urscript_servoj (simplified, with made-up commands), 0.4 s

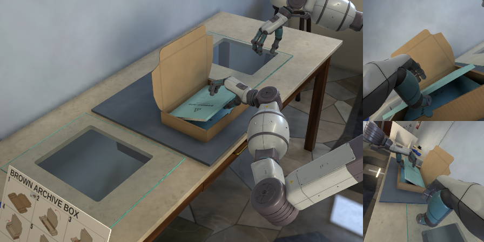R joints 90 50 -47 81 99 -70 -43, 840 -299 186, 8 14 -99, 46 87 16, 48, tips 21 24 153, 30 92 155, 5 92 154. L joints 72 34 -58 110 -19 -66 71, 842 63 121, 68 1 -73, -73 0 -68, 54, tips 21 -16 152, 31 -90 154, 6 -90 154. Torso joints 402. Base. Camera -13 1313 1102, 53 -61 -59, -78 -63 -4
right: servoj([1.5791, 0.8791, -0.8259, 1.4156, 1.7223, -1.2163, -0.7457])
right: rq_move(152)
right: set_thumb([0.021, 0.024, 0.153])
right: set_index([0.030, 0.092, 0.155])
right: set_middle([0.005, 0.092, 0.154])
left: servoj([1.2624, 0.5855, -1.0206, 1.9256, -0.3298, -1.1474, 1.2321])
left: rq_move(140)
left: set_thumb([0.021, -0.016, 0.152])
left: set_index([0.031, -0.090, 0.154])
left: set_middle([0.006, -0.090, 0.154])
set_torso([0.402])
set_base([0.000, 0.000, 0.0000])

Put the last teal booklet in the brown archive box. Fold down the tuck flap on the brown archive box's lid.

right: servoj([1.5781, 0.8795, -0.8260, 1.4164, 1.7223, -1.2157, -0.7457])
right: rq_move(151)
right: set_middle([0.005, 0.091, 0.154])
left: servoj([1.2696, 0.5913, -1.0285, 1.9322, -0.2935, -1.1638, 1.2239])
left: rq_move(139)
left: set_thumb([0.021, -0.018, 0.152])
left: set_index([0.030, -0.092, 0.154])
left: set_middle([0.006, -0.091, 0.154])
set_base([0.000, 0.000, -0.0002])
